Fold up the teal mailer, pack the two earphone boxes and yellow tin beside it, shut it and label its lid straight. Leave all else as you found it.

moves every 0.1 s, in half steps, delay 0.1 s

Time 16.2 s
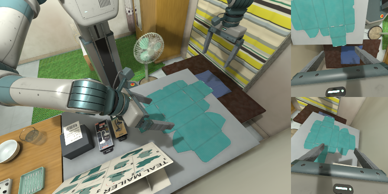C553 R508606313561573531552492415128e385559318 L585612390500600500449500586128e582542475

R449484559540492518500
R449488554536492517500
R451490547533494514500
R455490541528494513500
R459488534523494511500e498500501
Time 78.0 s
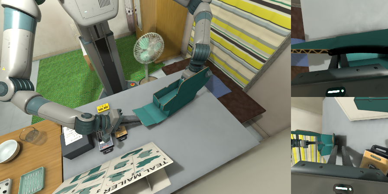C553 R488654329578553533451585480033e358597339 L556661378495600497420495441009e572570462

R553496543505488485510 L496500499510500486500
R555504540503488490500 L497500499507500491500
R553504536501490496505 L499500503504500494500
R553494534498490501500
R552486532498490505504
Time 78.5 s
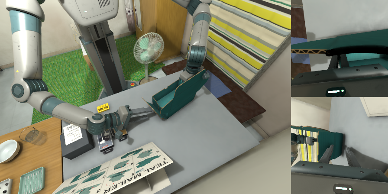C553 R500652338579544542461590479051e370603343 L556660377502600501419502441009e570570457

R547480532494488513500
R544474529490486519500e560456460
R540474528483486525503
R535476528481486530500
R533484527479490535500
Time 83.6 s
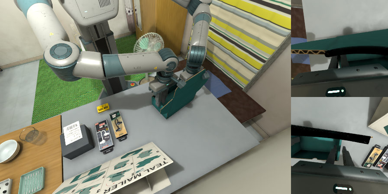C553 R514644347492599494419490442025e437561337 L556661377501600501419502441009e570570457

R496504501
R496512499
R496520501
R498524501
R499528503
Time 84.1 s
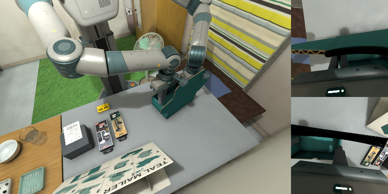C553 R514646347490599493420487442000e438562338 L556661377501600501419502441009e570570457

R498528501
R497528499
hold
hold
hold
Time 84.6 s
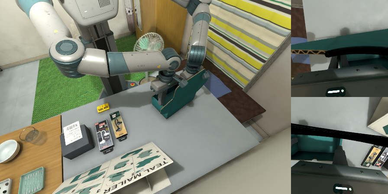C553 R514647347490599492420487442000e439563338 L556661377502600501420502441009e570570457

R493492498507500491500
R482462496511500483500
R446452485511502483500 L501498502501500497500
R408452473507502489510e392478436 L499496504498500501523
R379472465503502497509e381482440
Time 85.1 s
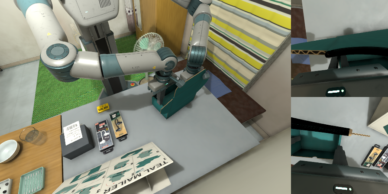C553 R510642346497600497419496442000e426561330 L556661377501600501419501441009e571570458

R370484457502504499516e377486448 L499490503
R372498450502508499500e375496458 L496458501500500500500
R374506443502512499518e375498466 L497420503
R377510440502514499500 L495394504500502500500
R376510438502514499518 L496392508500508500500
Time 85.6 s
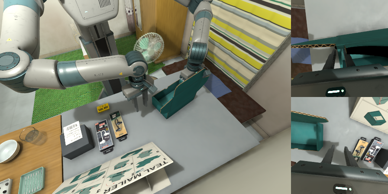C553 R486640336499600498417498445044e404559321 L556655378500600500419500441032e572567459

R376512438502514499500 L500416513496520499500e521452516
R378512437502514499518 L507440519490530497500e521466535
R379512439502514499500 L508460523488538496500e519474542
R380510439502514499518 L511466524486542496500
R380510439500514500500 L510466522487542498500
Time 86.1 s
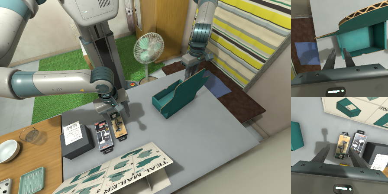C553 R457643321500600500411499455094e371558318 L557638381502600494410499457032e578557468

R386510441500512500500 L511468524487542498500
R418508461500508500500 L510468522486542496500
R457504481 L512468523486542496500
R488500496500502500500 L512466523486542496500
L514468522487542498500
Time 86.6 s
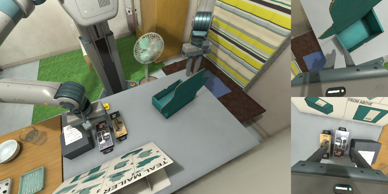C553 R440645311500600500408500461098e357557320 L559632385501599484401498484032e580554478

L514468516487542498500
L517468507487542500500
L520468495488544502500
L524470485489544504500
L529470479489544506500
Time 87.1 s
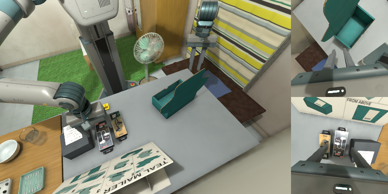C553 R440645311500600500408500461098e357557320 L563624387494597475402499520032e582550488

L529470475489542506500
L531470474491542505500e501486480
Re508496497 L529470473491544505500
L531470474491544503500
L529468475489544506500
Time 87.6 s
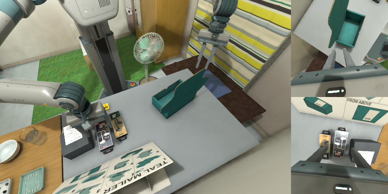C553 R440645311500600500408500461098e357556320 L570618382481594472413497550032e582548485

L529468475489542506500
L529470475489542506500
L531470474489544504500
L527472475491542503500
L519478483492528503500
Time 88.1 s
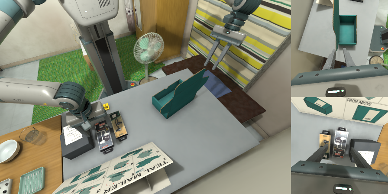C553 R440645311500600500408500461098e357556320 L577612376468591473434499575032e581548477

L507488491496514501500
hold
L499498503
hold
R501500497500500500489
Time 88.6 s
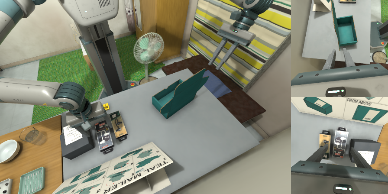C553 R440645311500600500408500461098e357556320 L579610374464590474441500581032e581548475

R508512476
R519526451500500500485
R523540434
R525546434
R517556453497502499500
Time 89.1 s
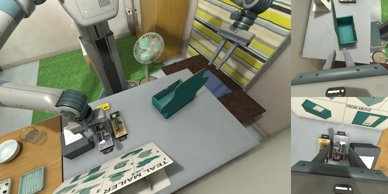C553 R442649304500600501408500461077e361558320 L579610374465590474441500581032e581548475

R510564475
R501566496e522532507
R496558506e517524505
R488540526e499516504
R481520541
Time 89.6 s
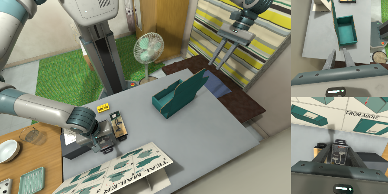C553 R445662299500600500408500462077e367564320 L579610374465590474441500581032e581548475

R477506555
R477500555
R483500542
hold
hold
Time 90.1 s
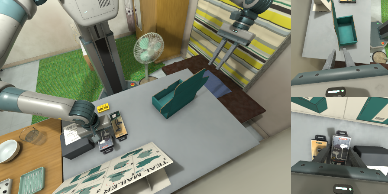C553 R440665309500600499407500462077e361566322 L579610374465590474441500581032e581548475

R501498502502500499485
R500498500
R498498501500500500500
hold
R499494503
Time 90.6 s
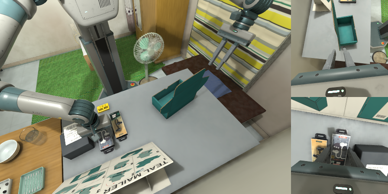C553 R440665309500600500407500462067e361566322 L579610374465590474441500581032e581548475

R501474502500500500494
R501450502
R499426504
R498412511
R498404513
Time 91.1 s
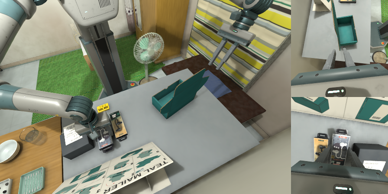C553 R441657309500600500407500462066e359561321 L579610374465590474441500581032e581548475

R499406515e492454490
R498432511
hold
R498490505
hold
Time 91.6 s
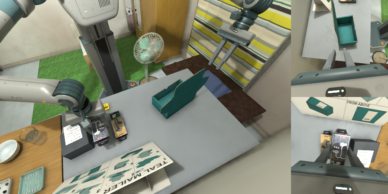C553 R440642311500600500407500462066e357555320 L579610374465590474441500581032e581548475

hold
R517498511500484500500
R533496522500468500500
R549496531500458500500
R552496532500456500500
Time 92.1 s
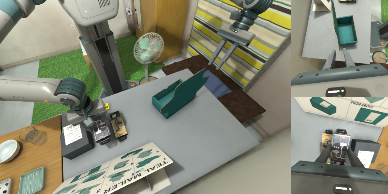C553 R444642313500600500412500452066e362555319 L579610374465590474441500581032e581548475

R552496532500454500500
R550496533500454500500
R550496533500454500500
R552496532499456498500
R551496531499456498500
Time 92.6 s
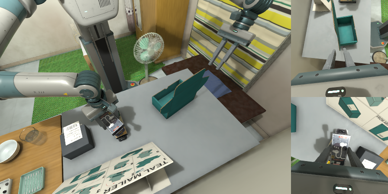C553 R455641320500600500433500426066e373556318 L579610374465590474441500581032e581548475

R549496531500456500500e558496496
R550496533500454500500
R550496533500454500500
R550496533500454500500
R550496533500454500500
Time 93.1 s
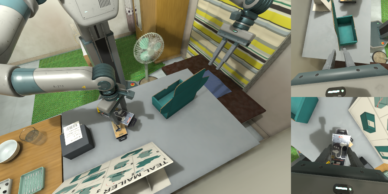C553 R466641327500600500462500408066e384556318 L579610374465590474441500581032e581548475

R551496531499456498500
R551496531499456498500
R551496531499456498500
R550496533500454500500
R550496533500454500500
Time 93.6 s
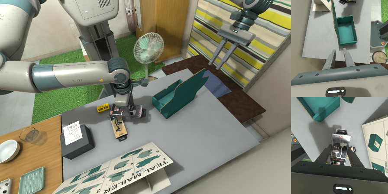C553 R477641333500600500491500400066e394556319 L579610374465590474441500581032e581548475

R550496533500454500500e561494510
R549496531500454500500
R549496531500456500500
R549496531499456498500
R549496531499456498500
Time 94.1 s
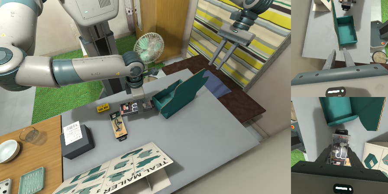C553 R488640340500600500526500403066e406555321 L579610374465590474441500581032e581548475

R550496533499454498500
R553496534500456500500
R568498542500468500500
R585500553500480500500e593502541
R599500563e608504553
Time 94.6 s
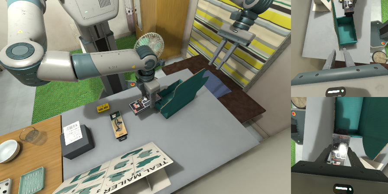C553 R501640349500600500556500417066e423555327 L579610374465590474441500581032e581548475

R607500568e611506562
R610500569e610510571
R611502567e607514579
R604512548e599514581
R592528527
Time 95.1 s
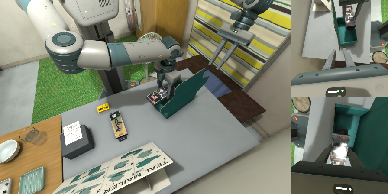C553 R525641363499600500558501418066e446557342 L579610374465590474441500581032e581548475

R565556509
R534582501
R510600499
R499600498
R495578498
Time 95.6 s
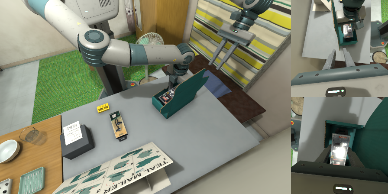C553 R536653365499600500558501418066e454564353 L579610374465590474441500581032e581548475

R496548499499500498510
R496520499
hold
hold
hold
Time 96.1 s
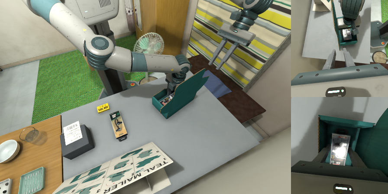C553 R536664365500600500558500418076e454571357 L579610374465590474441500581032e581548475

hold
hold
hold
R496496499
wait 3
R498454501e502470487
R496410499
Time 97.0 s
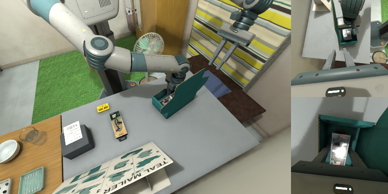C553 R536664365500600500558500418076e454570356 L579610374465590474441500581032e581548475

R489376498
R473380497
R442404487
R410434475e426462424
R388462455e405476419
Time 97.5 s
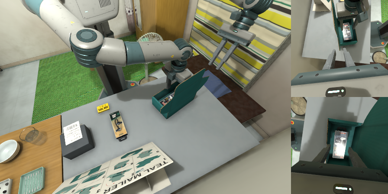C553 R530642364501600500558499418076e446557342 L579610374464590474441500581032e581548475

R380482439e398482424
R382494430
R385498428
R388498430
R394498436501504502500
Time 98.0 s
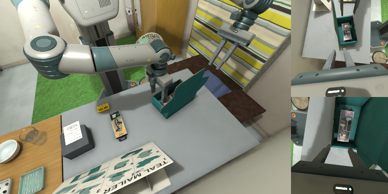C553 R507639350501600500558500418076e423554327 L579610374465590474441500581032e581548475

R412500451501516502500
R435502468501532502503
R453504481500542500500e462502488
R461504486500546500500
R462504488500546500500
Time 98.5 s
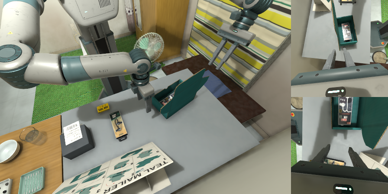C553 R492639341500600500545500411079e410554322 L579610374465590474441500581032e581548475

R462502488500546500500
R462504488500546500500
R463504486500544500503
R464504487500544500500
R462504488500546500500
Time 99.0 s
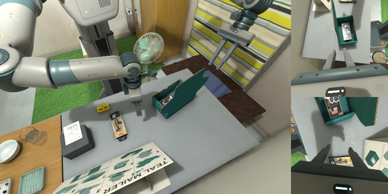C553 R484641338501600500512500401082e402556320 L579610374465590474441500581032e581548475

R462504488500546500500
R461504486500546500500
R463502486500544500500
R463502486500546500503e469502496
R462504488500546500500
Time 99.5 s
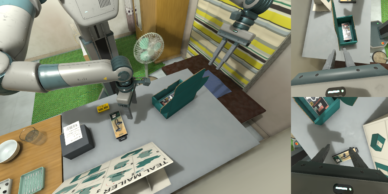C553 R476642334501600500475500403082e393558319 L579610374465590474441500581032e581548475

R462504488500546500504
R462504488500544500500
R464504487500544500500
R462504488500546500500
R464504487500546500503
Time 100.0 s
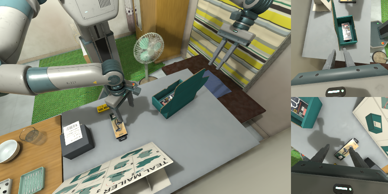C553 R469643332500600499444500417086e385559318 L579610374465590474441500581032e581548475

R464504487500546500500
R464504487502544499500
R462504488502546499500e466502501
R464502487500546500500
R464502487500546500500
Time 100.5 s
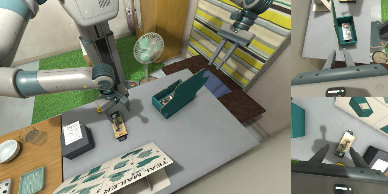C553 R461644329500600500419500441089e377560318 L579610374465590474441500581032e581548475

R466504489500542500503
R474502492500530500500
hold
hold
hold
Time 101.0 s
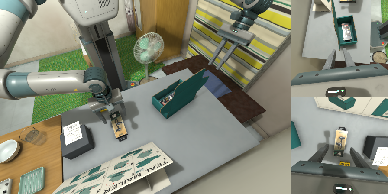C553 R456645327500600500408500462092e372561319 L579610374465590474441500581032e581548475

hold
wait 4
R501500502
hold
hold
hold
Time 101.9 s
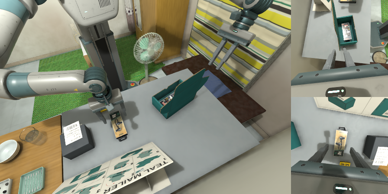C553 R456645327500600500408500462092e372561319 L579610374465590474441500581032e581548475

R497528499500500500493
R499558498500500500487
R499584496
R499588496
R499576496e515536512
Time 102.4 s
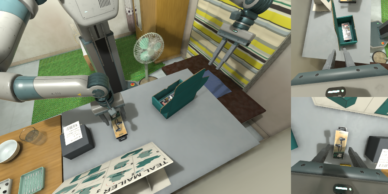C553 R456655326500600500408500462079e374567321 L579610374465590474441500581032e581548475

R498560501e514528510
R498536501
hold
hold
R498498501500500500476
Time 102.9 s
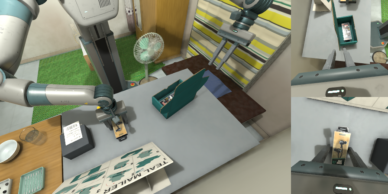C553 R456665326500600500408500462079e375571322 L579610374465590474441500581032e581548475

hold
hold
hold
R498494501
R498474501500500500495
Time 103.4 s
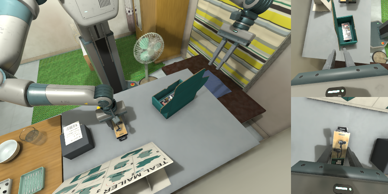C553 R456665326500600500408500462059e375571322 L579610374465590474441500581032e581548475

R499450503
R500426506
R500412511
R498404513e495454485
R498406513e495452485
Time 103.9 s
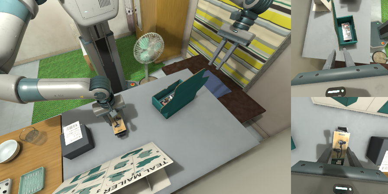C553 R456650327500600500408500462058e373564320 L579610374465590474441500581032e581548475

R498432511
hold
hold
hold
hold
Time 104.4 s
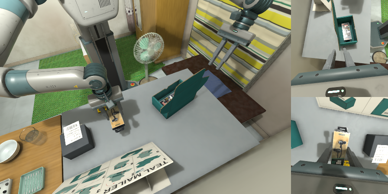C553 R456642328500600500408500462058e373559318 L579610374465590474441500581032e581548475

R511498507500484500500
R524496513500468500500
R536496517500456500500
R538496518499454498500
R538496518499454498500
